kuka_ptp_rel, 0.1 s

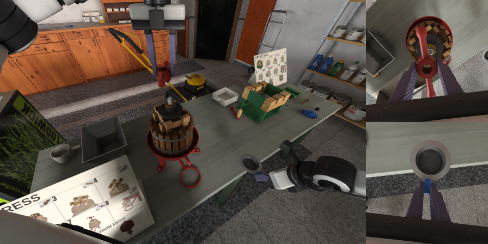R joints 73 61 -98 117 -123 54 36, 459 -216 104, 34 20 -92, 50 -87 0, 13. L joints 116 25 -94 63 -72 107 54, 543 190 447, 0 0 -100, 26 -97 0, 44. Torso joints 393. Base. Head 15 44. Camera 150 21 636, 69 19 -70, 26 -97 0

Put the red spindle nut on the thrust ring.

R: GRIP(0.4)
L: PTP_REL {A1 -0.92, A2 0.25, A3 -0.19, A4 0.93, A5 -0.38, A6 -1.09, A7 0.46}
L: GRIP(33.5)
